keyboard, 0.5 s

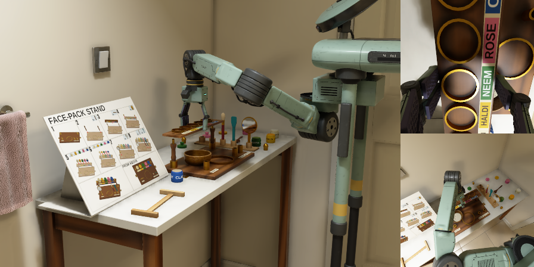R -20 385 1851, 0 100 -1, 88 0 -48, 73. Base. Camera 1324, 0 22 98, 100 0 0

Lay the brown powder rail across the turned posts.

> f12 i1 x8
